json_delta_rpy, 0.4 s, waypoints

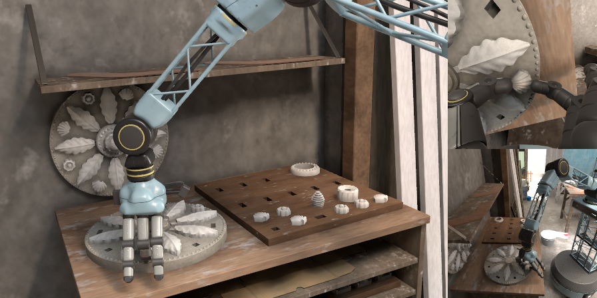R 800 217 37, -2 0 -100, -66 75 1, 28, tips 0 -28 158, 30 109 169, 0 23 160, -30 115 165. Base. Camera 36 867 541, 61 -75 -27, -78 -62 -5

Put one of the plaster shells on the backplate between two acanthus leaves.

{"arm": {"position": {"x": -0.2, "y": -0.8, "z": 0.3}, "rotation": {"roll": -0.1, "pitch": 0.0, "yaw": 0.0}, "grip": 0.18, "index": {"index_x": 0.0, "index_y": 0.5, "index_z": -0.1}, "ring": {"ring_x": 0.0, "ring_y": 0.6, "ring_z": -0.3}}, "base": {"forward": 0.1, "left": 0.0, "turn_left": 0.0}}
